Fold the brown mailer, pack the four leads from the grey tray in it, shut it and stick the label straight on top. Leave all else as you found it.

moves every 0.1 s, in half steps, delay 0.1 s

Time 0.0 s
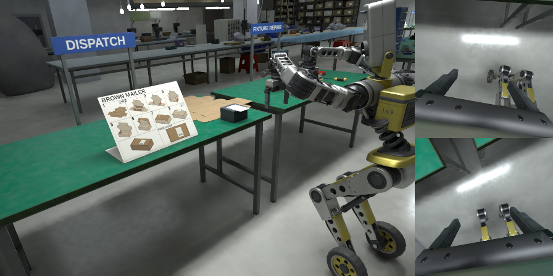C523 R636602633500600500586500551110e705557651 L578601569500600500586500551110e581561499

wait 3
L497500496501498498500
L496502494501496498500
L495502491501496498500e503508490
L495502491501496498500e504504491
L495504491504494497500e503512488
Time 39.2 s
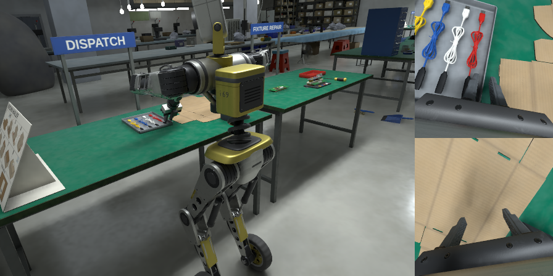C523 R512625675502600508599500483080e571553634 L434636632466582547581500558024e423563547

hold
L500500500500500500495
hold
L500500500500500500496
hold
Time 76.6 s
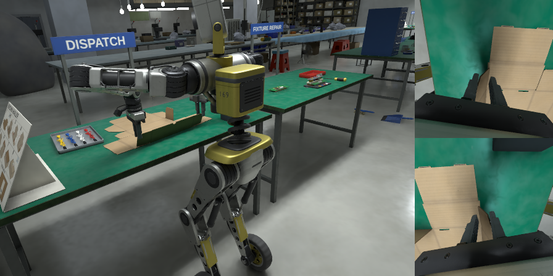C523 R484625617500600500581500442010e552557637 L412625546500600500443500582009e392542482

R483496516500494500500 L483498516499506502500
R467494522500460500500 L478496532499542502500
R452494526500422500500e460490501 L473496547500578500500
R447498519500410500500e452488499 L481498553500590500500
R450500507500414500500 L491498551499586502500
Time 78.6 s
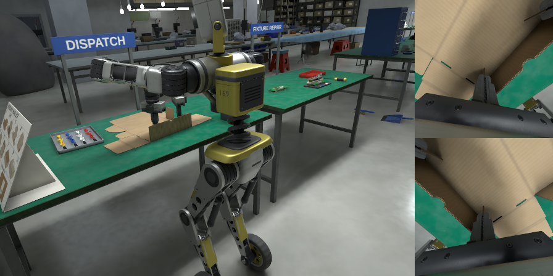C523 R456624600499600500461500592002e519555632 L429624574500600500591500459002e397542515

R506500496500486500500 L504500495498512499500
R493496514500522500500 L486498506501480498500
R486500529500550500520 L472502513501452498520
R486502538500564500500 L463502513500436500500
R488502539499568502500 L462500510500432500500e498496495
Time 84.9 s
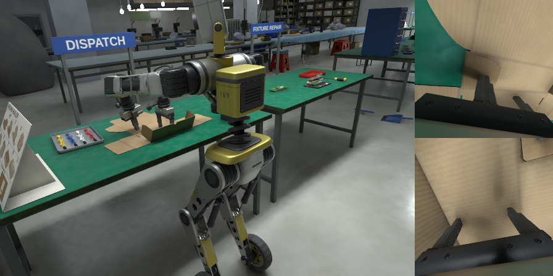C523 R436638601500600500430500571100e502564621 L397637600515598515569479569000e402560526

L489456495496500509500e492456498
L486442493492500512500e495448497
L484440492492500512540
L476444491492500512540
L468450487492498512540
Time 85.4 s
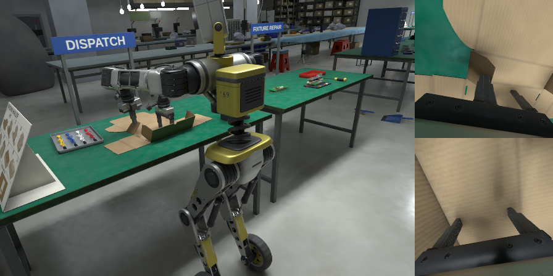C523 R436638601500600500430500571100e502564621 L395625599507599511571488569000e401551525

L459466483490498511524
L453484482490500511500
L468512489
L487536498498500504461
L498550504
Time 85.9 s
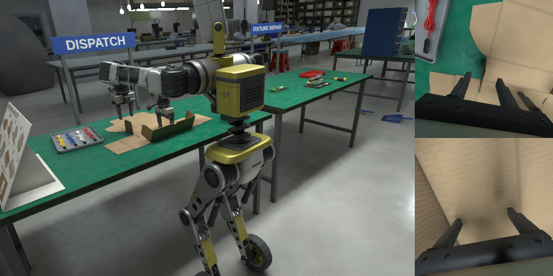C523 R436638601500600500430500571100e502564621 L386617595497600504571499570055e401546524

L500546504
L498530504
hold
hold
hold
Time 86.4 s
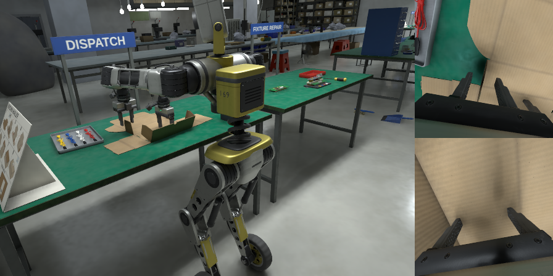C523 R436638601500600500430500571100e502564621 L386625595496600504571500570034e401551525

hold
hold
L497504501501500498497
hold
L499504502498500499497
hold
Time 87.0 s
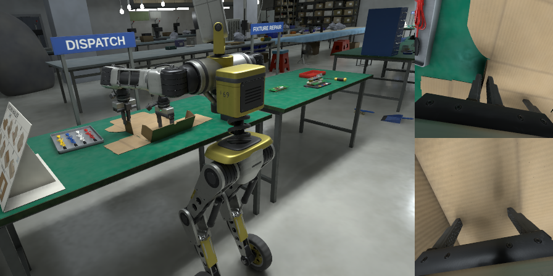C523 R436638601500600500430500571100e502564621 L386625595496600505571499570013e401551524

L499504502500500500497
L497504501e501494503
L496504500500500500497e499496502
L496504503e501498503
L502500496e498494495
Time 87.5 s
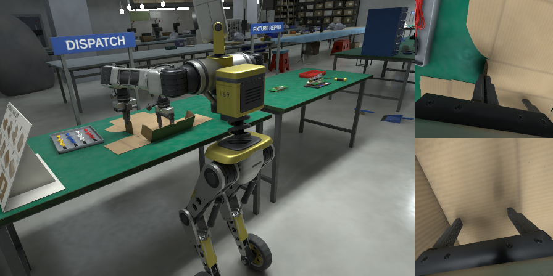C523 R436638601500600500430500571100e502564621 L386625595496600505571499570002e401550525

L513490486e491482482
L525484476e487474472
L532482471498500499507
L537484469
L537490469496502494507
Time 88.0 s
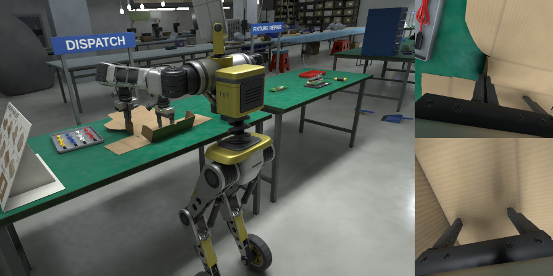C523 R436638600500600500429500570100e502564621 L389623591493599508571500571003e398546519

L536498471
L537504469497502496500
L537512469
L535518468497502496500
L534524470497502496500
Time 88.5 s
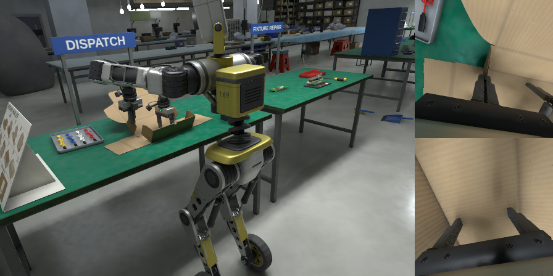C523 R436638600500600500429500570100e502564621 L397622584493599508570500571003e396543512

L534530472499502497500e496502489
L531536473
L527540475497502496500
L522536482497502496500
hold
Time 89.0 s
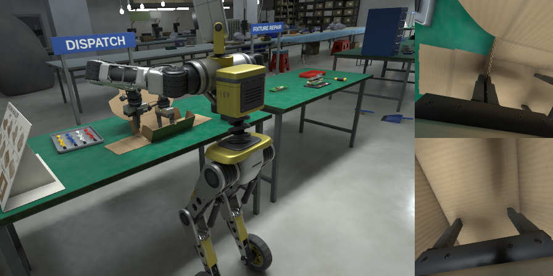C523 R436638600500600500429500570100e502564621 L404626577491599509571500571003e394543508

L505516498
L503514499
hold
L506522501497494496500
L515534505497480496500
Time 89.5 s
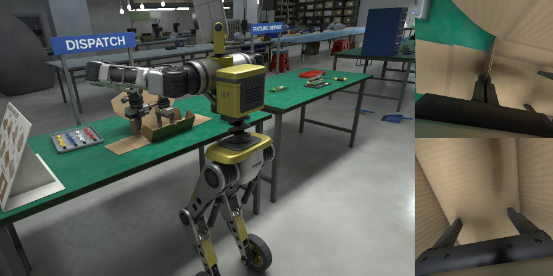C523 R436638600500600500429500570100e502564621 L405628576491599509571500571003e394544507

L518546509497468496500
L517554510500466496500
L509556509501474494500
L500556504e504528515
L495548502499498497500e503518512
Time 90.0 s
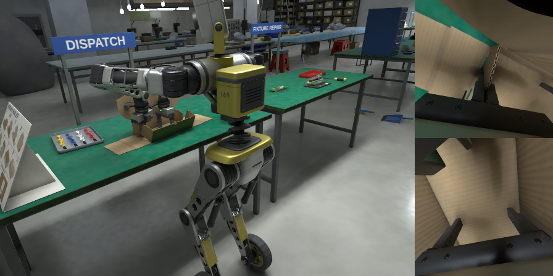C523 R436638600500600500429500570100e502564621 L410636577490599507551499586003e396548513

hold
L497528501
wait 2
R505486498502504501460
R511440490505502504460
R519402478505502507460
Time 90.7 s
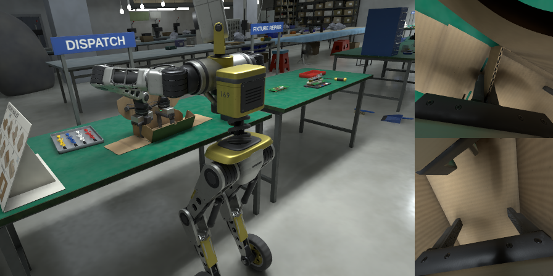C523 R437637600500600500429500571098e503563621 L409638577490599506551499586003e396549514

R532400466505500507460e524436525
R543416452505500504460
R555434440505500503472
R564464431505500504500
R567500426503500504500
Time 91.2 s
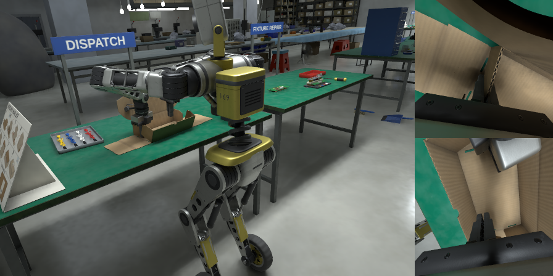C523 R447614589494600506430491570000e508549627 L409638577491599506551499586003e396549513

R556544438503500504500
R536572457503500504500
R503556495502500501500
R473524525
R459506538e502496501
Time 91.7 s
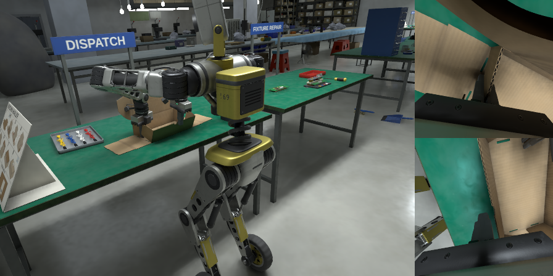C523 R458623575490599510430486570000e507554626 L409638577491599506551499586003e396549513

R460504536e500492500 L497528501500500500500
R474504525 L496528500505498509500
L496526500511498519500
L496526500516500527500
R505502507500504500500 L496526500516500527500
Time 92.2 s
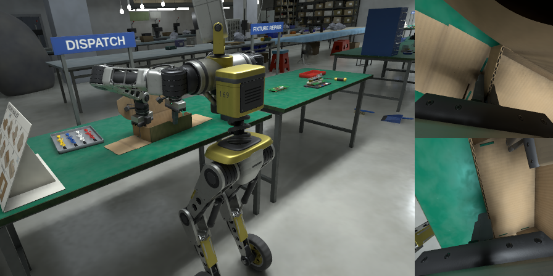C523 R452623582491599509430487570000e507553626 L409638577487599508551500586003e396548514

R543500525497526501500 L497526501512500517500
R587500549493550501500
R600500573491560500500 L497528501505500504500
R592500591492562498500
R579502603492564498500e628496529
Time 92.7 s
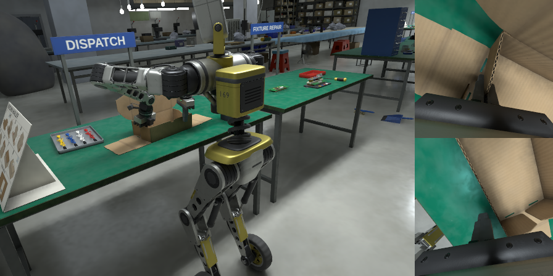C523 R467623592492599508454489588000e524554634 L409638577476596514551500586003e396547514

R570506609492564498500e623492517 L498528499504500502500
R558508615495562497500
R548510621495562497500
R538512625495564497500
R528518627496564498500
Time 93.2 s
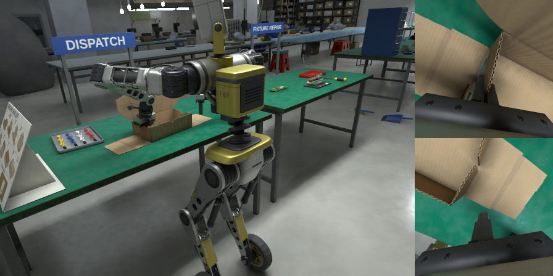C523 R486624621496600505511496599000e555553637 L409638577476596514551500586003e396547514

R515526625497562496500 L498528499502498501500
R504534620497560496500e488508501
R496544596499552497500e470514503
R492548567499540497500e468518502 L496528498503500499500
R492534534501522498500
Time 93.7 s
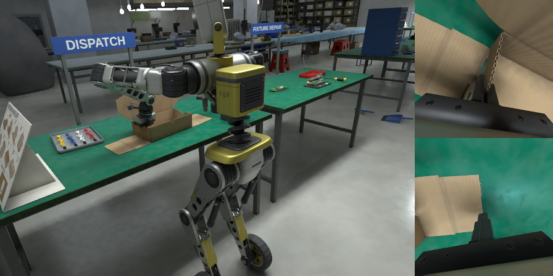C523 R491631652501600502563498578000e557556637 L409638577476596514551500586003e396547514

hold
R496502500500500500500
hold
hold
hold
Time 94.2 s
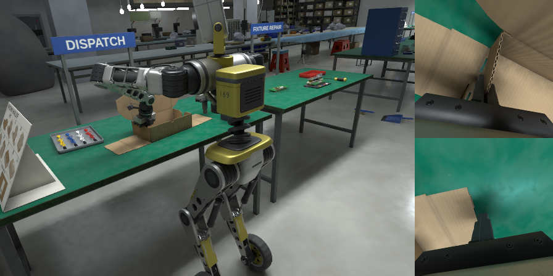C523 R490635656501600502570498571000e555557637 L409638577476596514551500586003e396547514

hold
R496504500
R495504502
R495504502
hold
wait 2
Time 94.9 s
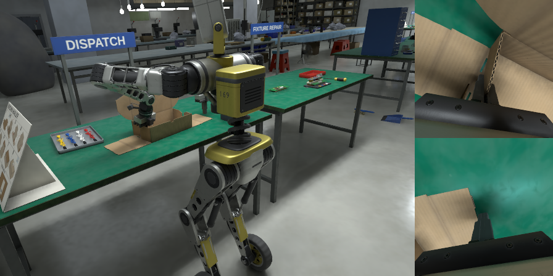C523 R489636656501600502570498571000e554558637 L409638577476596514551500586003e396547514

R497508501 L496528498503500499490
R496516500
R496520500 L496526498
R496520500
R492512494
R487506489
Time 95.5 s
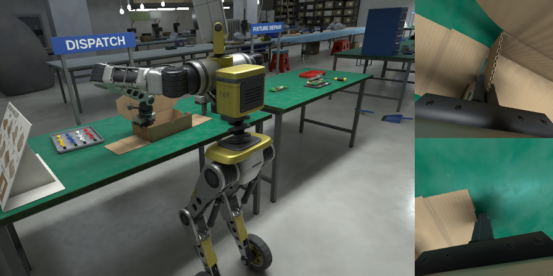C523 R489639656501600502570498571000e553559637 L409638577476596514551500586002e396547514

R485506486
R483504485
R486492487496500503500
R486480487492500507500
R485472486483498516500
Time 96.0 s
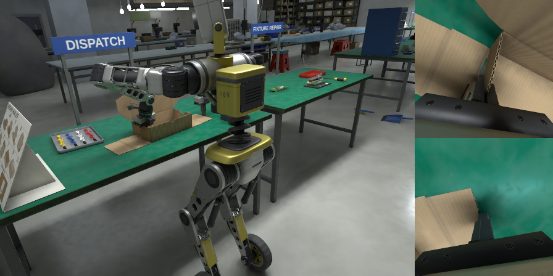C523 R488638655502600502571497571000e552559637 L409638577476596514551500586002e396547514

R483472485472498526500
R481476484465498532500
R480480482464498534500
R476484477466500535500
R470490470466500533500e516514494
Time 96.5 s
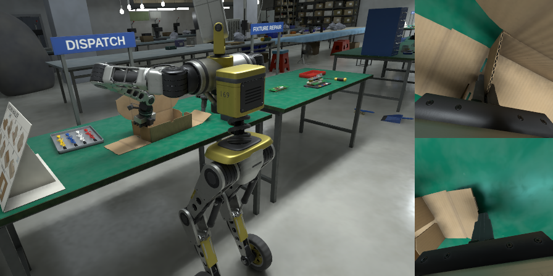C523 R486631654481596481568527568000e560560636 L409638577476596514551500586002e396547514

R461496461469498527500
R456502457476498522500
R458502462482500518500
R464502465488500512500 L496526498
R470494470
